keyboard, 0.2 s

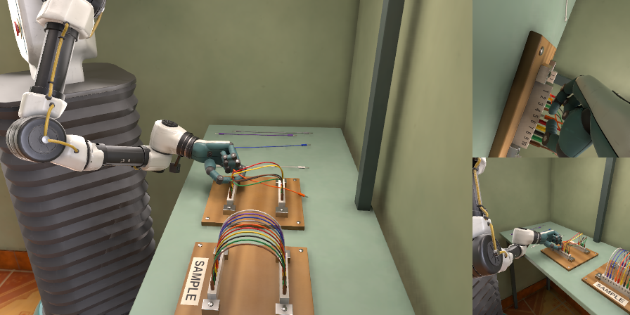R -6 472 834, 46 35 -82, 87 0 49, 2, tips 15 34 106, 19 57 109, 7 45 63, -10 43 56, -23 42 51. Base. Camera 513, 0 44 90, 100 1 0

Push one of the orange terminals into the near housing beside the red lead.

> a1 r10 s1 j1 z5 thumb 1 0 0 index 0 -2 -1 middle 0 -2 5 ring 0 -1 5 little 1 -1 5
